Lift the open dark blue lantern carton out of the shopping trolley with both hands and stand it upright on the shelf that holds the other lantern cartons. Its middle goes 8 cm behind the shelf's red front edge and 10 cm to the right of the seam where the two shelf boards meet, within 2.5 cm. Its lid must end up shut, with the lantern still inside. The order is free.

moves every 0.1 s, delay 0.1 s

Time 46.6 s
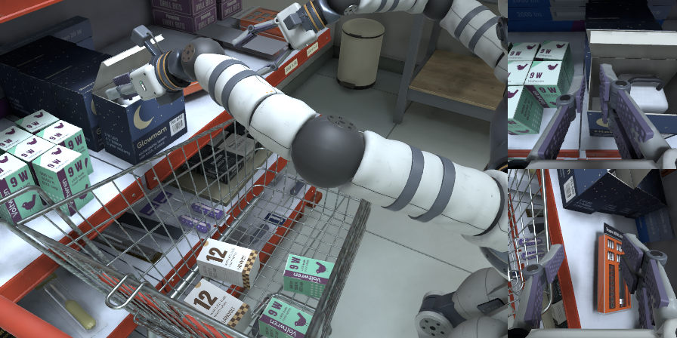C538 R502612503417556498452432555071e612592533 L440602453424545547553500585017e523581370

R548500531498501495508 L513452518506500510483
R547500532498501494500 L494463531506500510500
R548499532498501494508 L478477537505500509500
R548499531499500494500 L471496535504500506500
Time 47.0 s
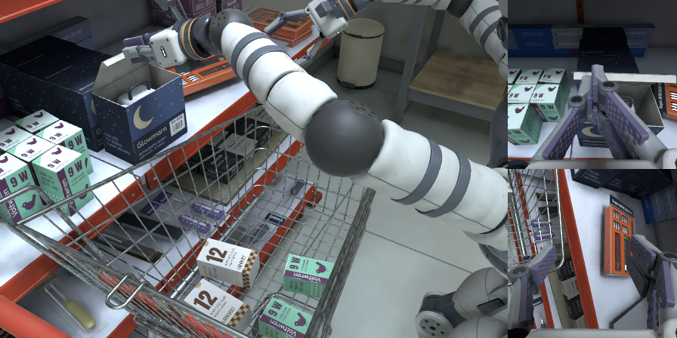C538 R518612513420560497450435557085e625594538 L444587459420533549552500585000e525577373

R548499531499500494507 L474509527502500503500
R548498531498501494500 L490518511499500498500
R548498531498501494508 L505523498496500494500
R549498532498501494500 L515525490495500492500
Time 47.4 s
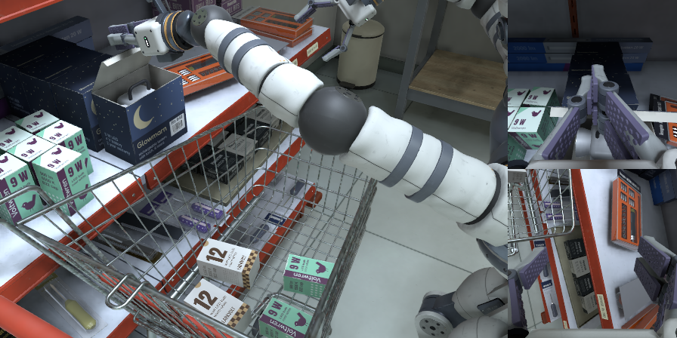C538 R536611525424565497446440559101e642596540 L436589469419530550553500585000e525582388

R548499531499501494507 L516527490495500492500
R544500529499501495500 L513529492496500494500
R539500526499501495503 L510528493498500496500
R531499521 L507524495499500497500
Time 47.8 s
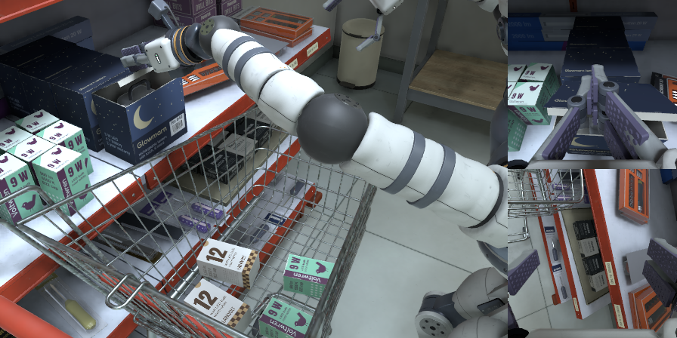C538 R557611538429570497443445561119e659601539 L442600466422541548552500585000e523582381

R524499516499500497500 L504518497
R514500509 L502515499
L501514499
L500509500
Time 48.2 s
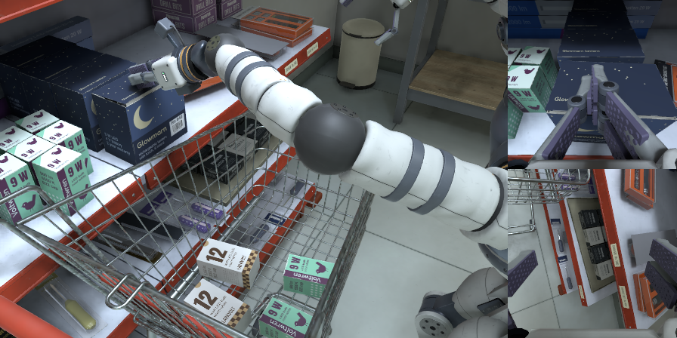C538 R565611543431572496442447562120e663603538 L443606464423542548552500585000e522583379

L500506500
hold
hold
hold
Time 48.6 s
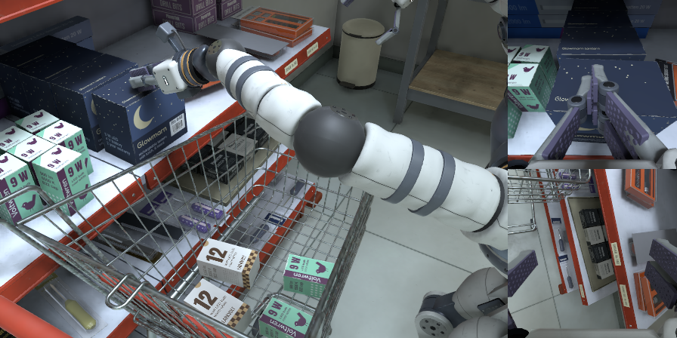C538 R565611543431572496441448562120e663603538 L443607464422541548552500585000e522584379

hold
hold
R499499500
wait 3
L500496500
L503486500498500498514
L517479499496500495500
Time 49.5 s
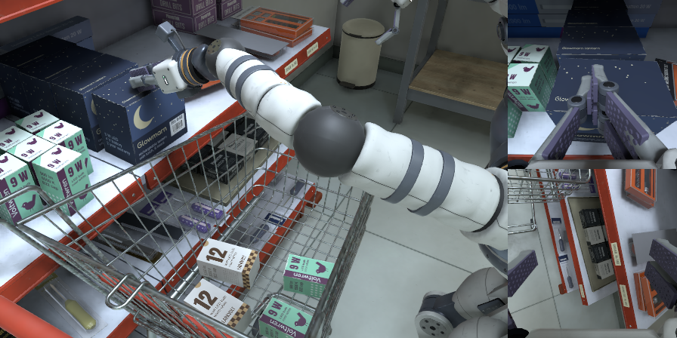C538 R565611543431573496441448562120e663603538 L443607464423542547552500585000e522584379

R500499500 L536479499494500491525
L550493502493500487500
L555506507493500486526
L556518514494500487500
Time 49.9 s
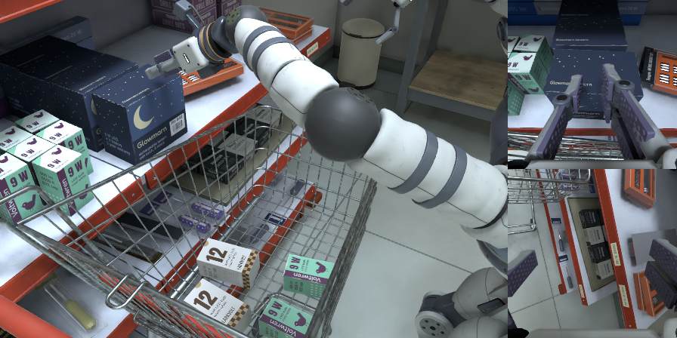C538 R565610543431572496441448562120e663602538 L457601464428554544552500585029e525577378

L554523518495499489504
L553526521496499490500
L552527522496499491500
L552527522497499491500
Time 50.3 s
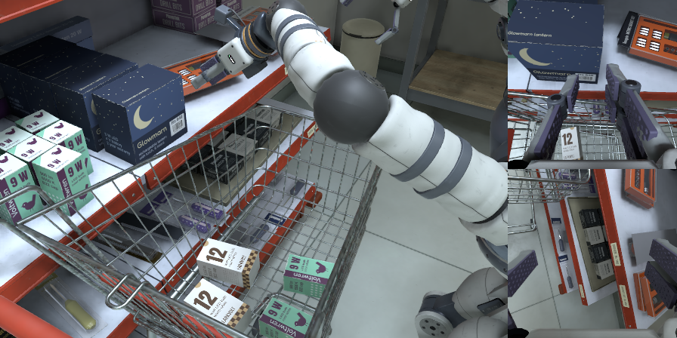C538 R565610543431572496441448562120e662602538 L481611472437567539551498586032e529572383

L551526521497499491506
L551526521497499490500
L551526521496499491500
L551526521496499491503
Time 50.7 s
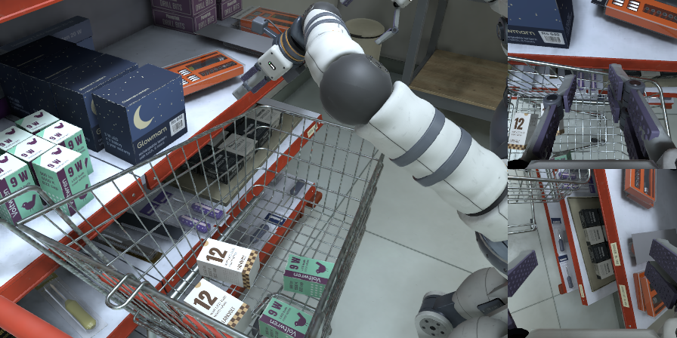C538 R565610543431572496441448562120e663602538 L500620480445575535549495587038e532571392

L552527521497500491506
L552526521497500490500
R500500500 L552526520497499491503
L551525521497499491500
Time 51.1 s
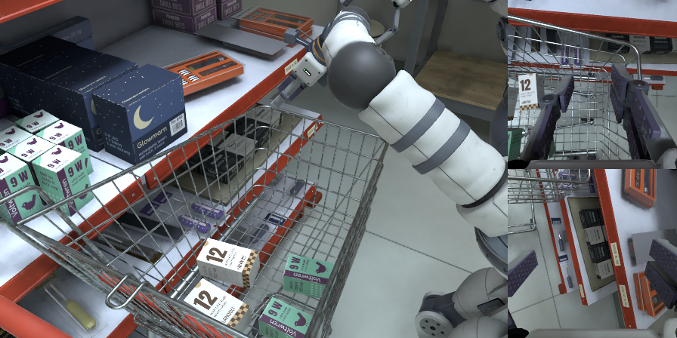C538 R565610543431572496441448562120e663602538 L520630488453583531548494588047e536573404

L551526521497499491500
L548526520497500491500
L544526519498500492500
L531526517499500494500
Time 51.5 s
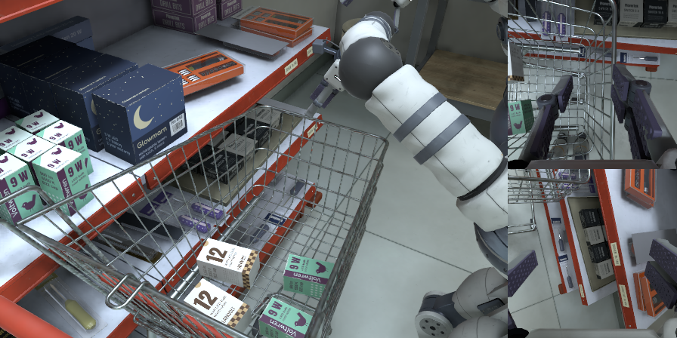C538 R565610543431572496441448562120e662602538 L537639494462588527546493588047e541576413

L517527514499500496496
L502528511
L495527509500500499493
L492524507
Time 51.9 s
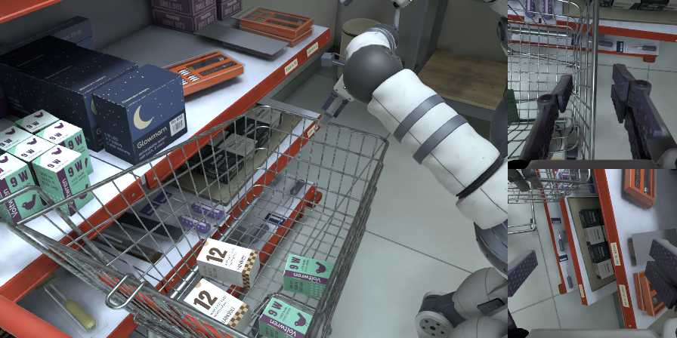C538 R565610543431572496441448562120e663602538 L543651500466590526545492589047e544584422

L492520505
L495513503
hold
hold
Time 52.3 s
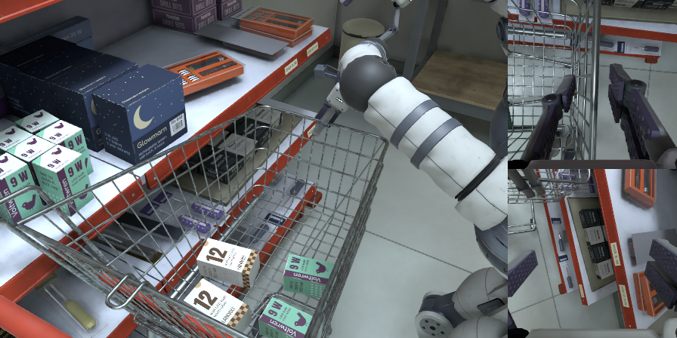C538 R565610543431572496441448562120e663602538 L541657502466590526545492589040e544588423

L500499500500500500460
hold
hold
hold
hold
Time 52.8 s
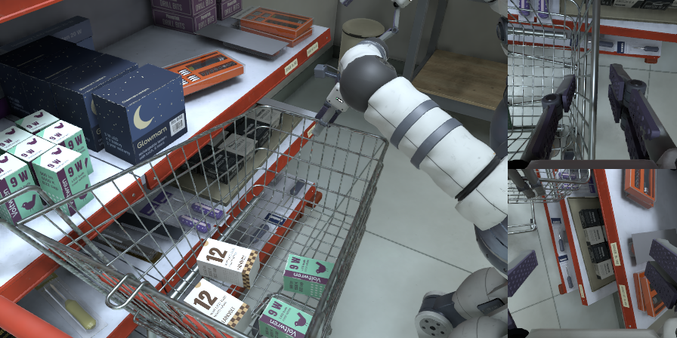C538 R565610543431572496441448562120e663602538 L541657502466590526545492589040e544588423

hold
hold
hold
hold
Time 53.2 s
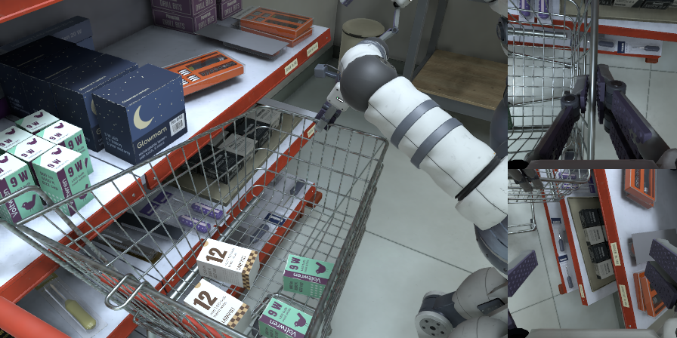C538 R565610543431572496441448562120e663602538 L541656502466590525546493589009e544588424

hold
L495500494
L490500487
L483500479501498500500
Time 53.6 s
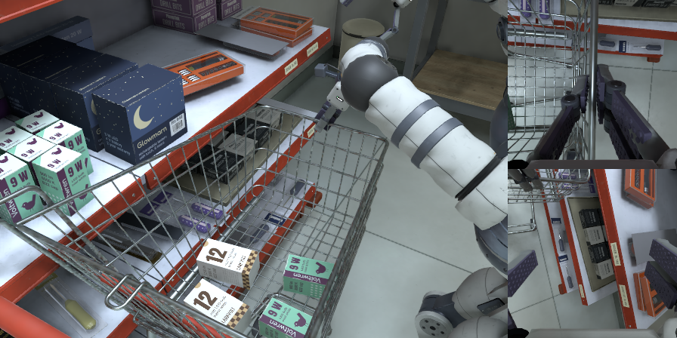C538 R565610544431572496441448562120e663602538 L541656502466591525547493588009e544588424

L479500472
L474500466499498500500
L470500460499498500500
L466500454498498501500
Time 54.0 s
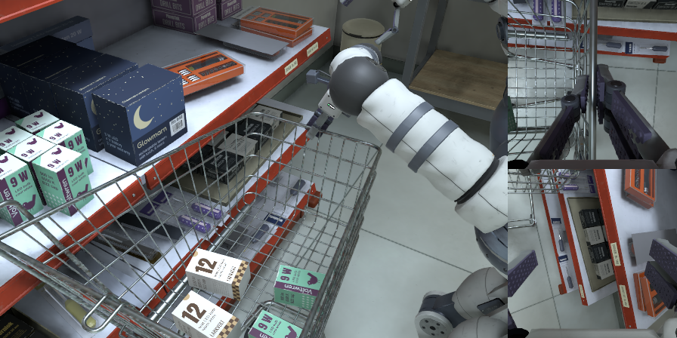C538 R565610543431572496441448562120e663602538 L534656492465590524547495588009e538585416

L463500451498498501500
L463500450498498501500
L464500451498498500500
L465500452498498500500
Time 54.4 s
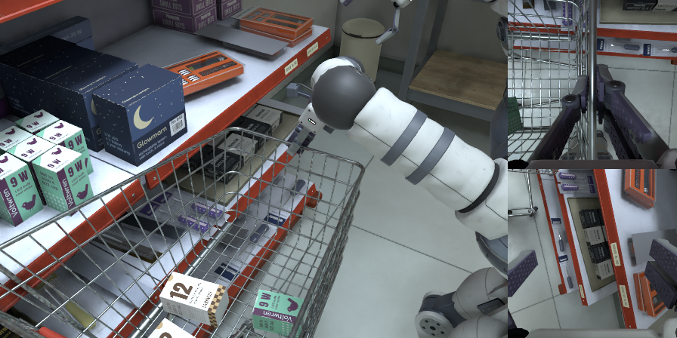C538 R565610543431572496441448562120e663602538 L521656475462590521547500588008e530582401

L465500452498499500500
L465500454498499500500
L466500456498499500500
L469500460498499500500
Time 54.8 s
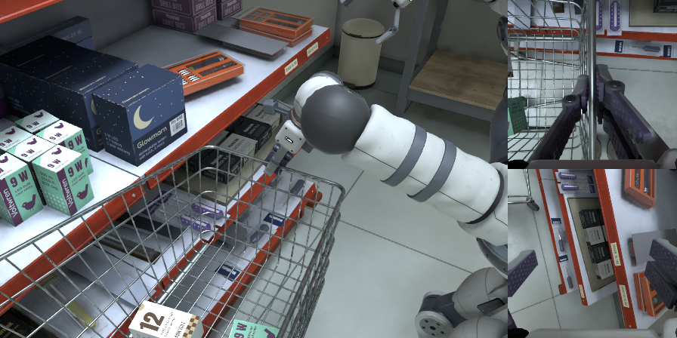C538 R565610543431572496441448562120e663602538 L507656457460590517546504588007e524581384

L473500464498499500500
L477500469498500500500
L481500473498500500500
L485500480
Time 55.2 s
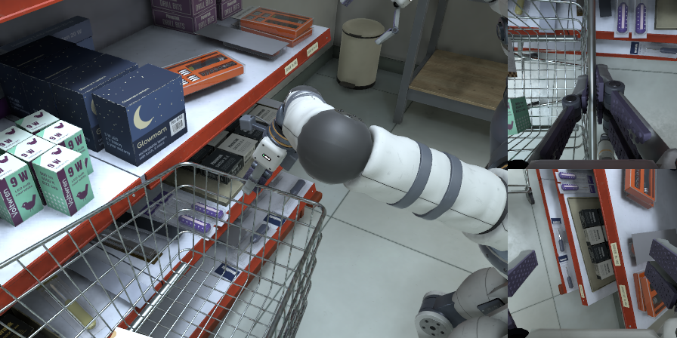C538 R565610543431572496441448562120e663602538 L496656443459590514546507589007e523581371

L489500486499500500500
L491500490
L493500491499501500529
L494500493
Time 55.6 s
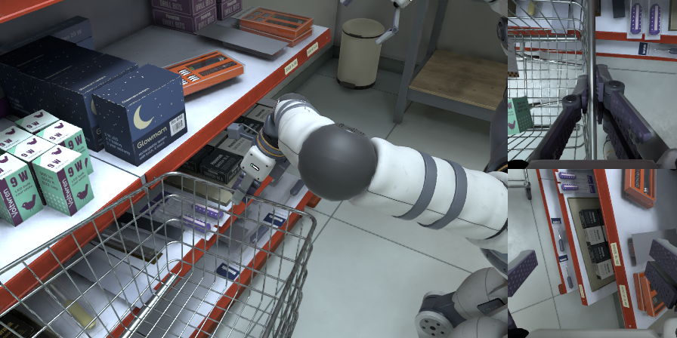C538 R565610543431572496441448562120e663602538 L491656436459590513545508589007e523582366

hold
hold
L501500502
hold
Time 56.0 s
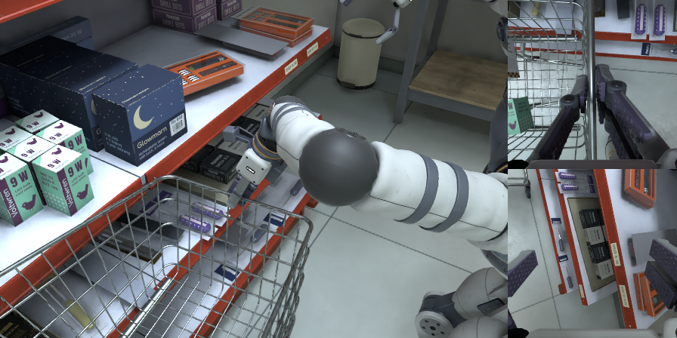C538 R565610543431572496441448562120e663602538 L490656434459590512545508589029e523582364

hold
hold
hold
hold
L503493499
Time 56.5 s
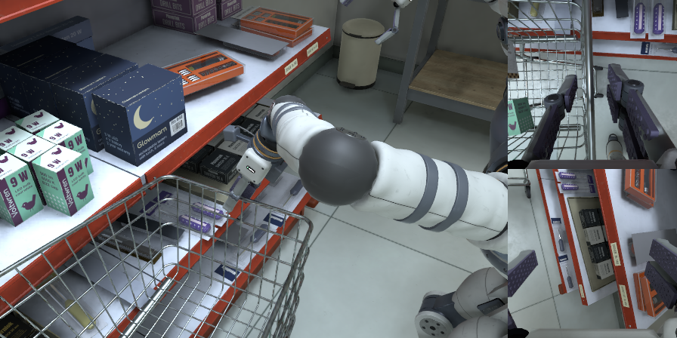C538 R565610543431572496441448562120e663602538 L490656434459590512546508589036e523582364

L506484499500500501511
L510472500
L512464502500499500540
L510459510500499499540
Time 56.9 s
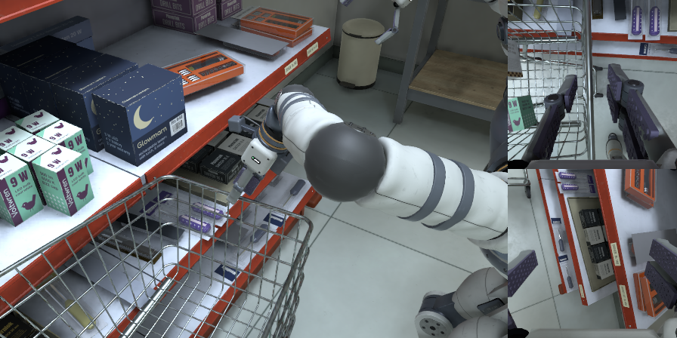C538 R565610543431572496441448562120e663602538 L493649434458590513546509589036e524579363

L507457519500500499540
L504460524499500500540
L503464523499500500540
L502472518500500500540
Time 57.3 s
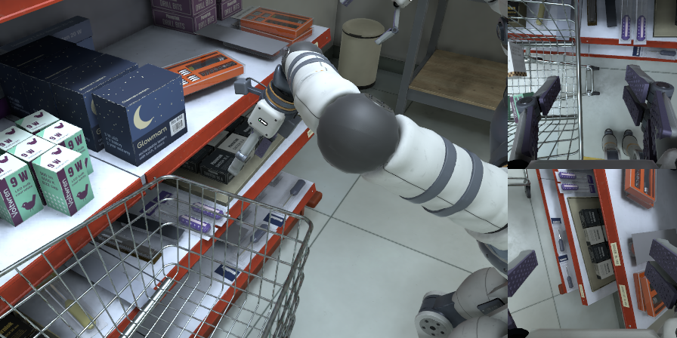C538 R565610543431572496441448562120e662602538 L496632442459590512545509589076e528571369

L501480513500500500540
L500491507500500500540
L500497503500500500523
hold
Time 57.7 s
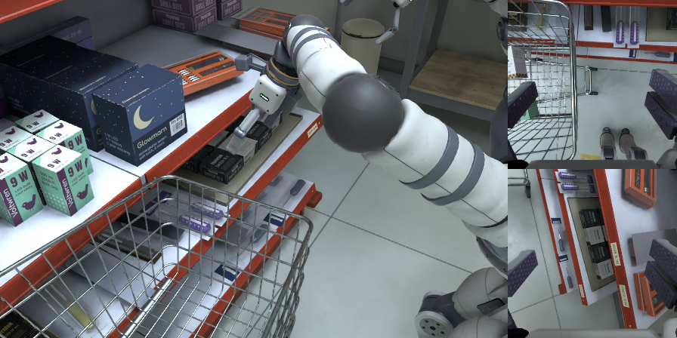C538 R565610543431572496441448562120e663602538 L496627445459591512545509589120e529569372

hold
hold
hold
hold
